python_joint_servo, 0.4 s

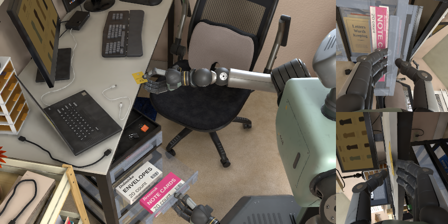R joints 147 140 -147 118 -11 -14 -129, 538 -539 665, 98 -13 -14, -14 2 -99, 18, tips 0 -19 145, 23 17 146, 0 17 147, -23 16 147. L joints 33 17 -120 80 69 -5 -135, 431 -110 433, 73 -69 4, -3 3 100, 7, tips 0 16 143, 23 -9 147, 0 -9 146, -23 -8 146. Torso joints 388. Camera 499 616 1614, -3 -71 -70, -100 4 0
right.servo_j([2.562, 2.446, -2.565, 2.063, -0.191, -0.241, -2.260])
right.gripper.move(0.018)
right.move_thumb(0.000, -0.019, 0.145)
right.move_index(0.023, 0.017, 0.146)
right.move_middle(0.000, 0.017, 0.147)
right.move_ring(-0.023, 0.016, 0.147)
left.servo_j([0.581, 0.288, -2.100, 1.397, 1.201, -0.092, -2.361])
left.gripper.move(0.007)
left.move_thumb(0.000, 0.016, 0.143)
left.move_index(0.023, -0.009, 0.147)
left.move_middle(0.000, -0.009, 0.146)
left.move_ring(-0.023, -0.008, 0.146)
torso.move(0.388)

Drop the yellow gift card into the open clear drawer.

right.servo_j([2.603, 2.463, -2.560, 2.052, -0.232, -0.253, -2.271])
right.gripper.move(0.016)
right.move_thumb(0.000, -0.017, 0.145)
right.move_index(0.023, 0.016, 0.147)
right.move_middle(0.000, 0.015, 0.147)
right.move_ring(-0.023, 0.015, 0.147)
left.servo_j([0.597, 0.300, -2.105, 1.428, 1.175, -0.120, -2.370])
left.gripper.move(0.000)
left.move_thumb(0.000, -0.005, 0.133)
left.move_index(0.023, 0.005, 0.140)
left.move_middle(0.000, 0.004, 0.140)
left.move_ring(-0.023, 0.006, 0.139)
torso.move(0.387)
